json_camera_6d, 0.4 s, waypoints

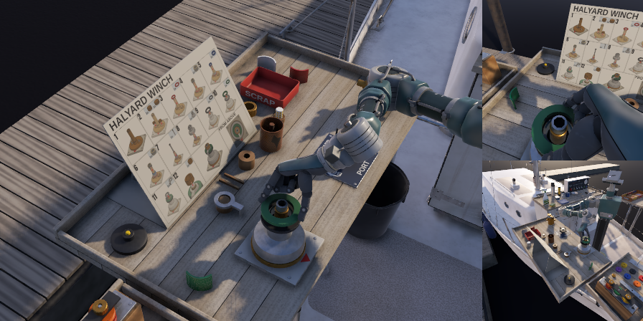R 88 98 1235, -29 91 28, -85 -38 35, 57, tips 16 -2 125, 15 95 127, 7 45 63, -10 43 56, -22 42 51. Base. Camera 1094, 1 -71 -71
{"arm": {"position": [0.088, 0.098, 1.235], "rotation": [-0.431, 0.135, -0.892, -0.854, -0.382, 0.355], "gripper": 0.057, "thumb": [0.016, -0.002, 0.125], "index": [0.015, 0.095, 0.127], "middle": [0.007, 0.045, 0.063], "ring": [-0.010, 0.043, 0.056], "little": [-0.022, 0.042, 0.051]}, "base": [0.000, 0.000, 0.000]}

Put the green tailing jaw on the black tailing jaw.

{"arm": {"position": [0.090, 0.103, 1.243], "rotation": [-0.415, 0.077, -0.907, -0.854, -0.377, 0.359], "gripper": 0.042, "thumb": [0.015, 0.012, 0.126], "index": [0.016, 0.084, 0.128], "middle": [0.007, 0.045, 0.063], "ring": [-0.011, 0.042, 0.056], "little": [-0.021, 0.041, 0.052]}, "base": [0.000, 0.000, 0.000]}
